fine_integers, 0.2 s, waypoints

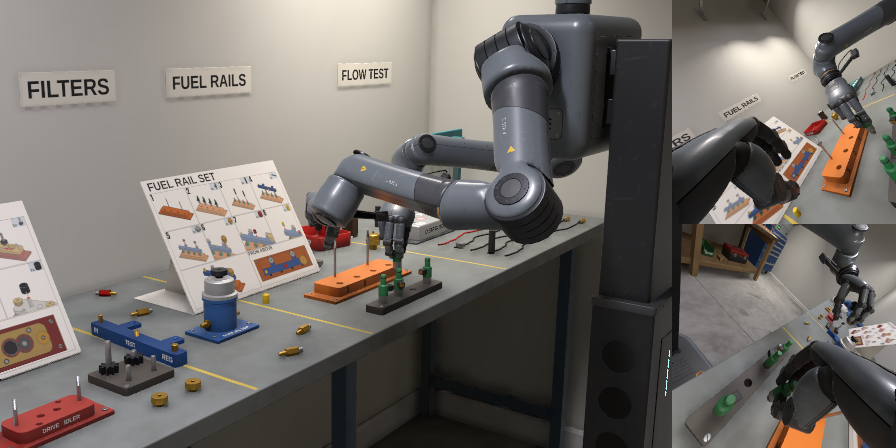R 428 -17 96, 1 -1 -100, -24 97 -1, 22, tips 16 28 123, 25 65 124, 6 67 125, -14 43 56. L 430 244 181, 43 -38 -82, -61 55 -57, 32, tips 16 -22 124, 26 -71 125, 6 -71 125, -13 -40 67. Base. Camera -554 1482 544, 60 -77 -21, -79 -61 0
42753,-1694,9552,-3750,31086,-129,2208,1581,2763,12275,2518,6525,12433,560,6718,12461,-1356,4284,5637,43026,24409,18140,-11340,25367,-7983,3188,1648,-2248,12388,2568,-7065,12486,560,-7107,12467,-1311,-4032,6681,0,0,0

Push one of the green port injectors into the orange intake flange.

43443,-1920,9541,-1300,31292,-142,710,2312,7228,9973,2320,4150,11439,560,4205,11249,-1339,4244,5634,43010,24395,18149,-11339,25365,-7979,3159,1637,-2256,12390,2553,-7086,12489,560,-7115,12463,-1310,-4014,6735,1,0,3
